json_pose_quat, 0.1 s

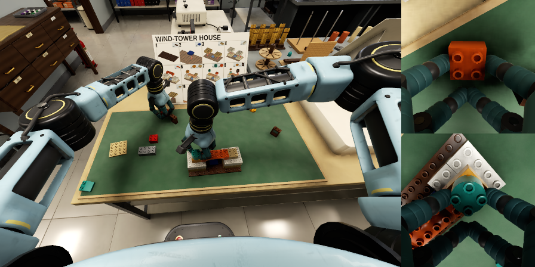R 377 -19 92, 2 3 -100, 65 75 4, 25, tips 18 -20 130, 19 21 131, -19 5 130, -19 -5 130. L 612 135 30, 0 0 -100, -47 -88 0, 25, tips 19 20 130, 19 -22 131, -19 -6 131, -19 4 131. Base. Head -4 54. Camera 127 -4 531, 58 -4 -81, -7 -100 0
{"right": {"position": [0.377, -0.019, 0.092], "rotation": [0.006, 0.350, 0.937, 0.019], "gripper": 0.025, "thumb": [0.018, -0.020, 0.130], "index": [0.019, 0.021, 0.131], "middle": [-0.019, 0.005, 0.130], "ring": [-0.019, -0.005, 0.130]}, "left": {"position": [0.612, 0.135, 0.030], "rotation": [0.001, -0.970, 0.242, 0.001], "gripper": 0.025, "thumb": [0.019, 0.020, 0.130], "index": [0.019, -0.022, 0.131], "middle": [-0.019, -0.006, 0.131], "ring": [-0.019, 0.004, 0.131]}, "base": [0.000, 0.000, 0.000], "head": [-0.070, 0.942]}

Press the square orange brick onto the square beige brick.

{"right": {"position": [0.377, -0.019, 0.099], "rotation": [0.007, 0.349, 0.937, 0.018], "gripper": 0.028, "thumb": [0.018, -0.023, 0.130], "index": [0.019, 0.024, 0.131], "middle": [-0.019, 0.008, 0.130], "ring": [-0.019, -0.008, 0.130]}, "left": {"position": [0.612, 0.134, 0.030], "gripper": 0.010, "thumb": [0.019, -0.011, 0.112], "index": [0.019, 0.024, 0.099], "middle": [-0.019, 0.036, 0.091], "ring": [-0.019, -0.039, 0.090]}}
